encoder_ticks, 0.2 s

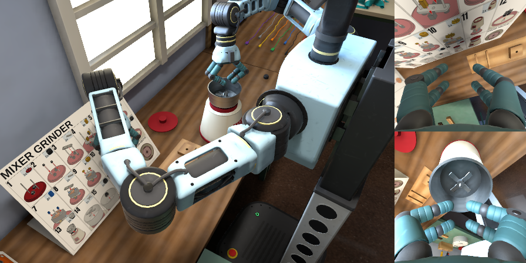R joints 100 34 -86 119 -66 86 33, 322 -32 235, -20 16 -97, -62 -78 0, 17, tips 19 -17 109, 19 16 109, -19 17 109, -19 -17 109. L joints 84 77 -75 110 -88 99 -70, 426 358 200, -1 0 -100, -23 -97 0, 43, tips 19 30 131, 19 -30 131, -19 -29 131, -19 30 131. Torso joints 667. Base. Camera -68 674 815, 42 -57 -70, -81 -58 0
3185,2440,1070,3397,1297,3028,2428,17,19,-17,109,19,16,109,-19,17,109,-19,-17,109,2998,2925,1200,3301,1047,3179,1247,43,19,30,131,19,-30,131,-19,-29,131,-19,30,131,667,0,0,2048

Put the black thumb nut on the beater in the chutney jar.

3198,2437,1086,3387,1319,3045,2429,17,19,-17,109,19,16,109,-19,16,109,-19,-16,109,2998,2924,1200,3301,1047,3179,1247,43,19,30,131,19,-30,131,-19,-29,131,-19,30,131,667,0,0,2048
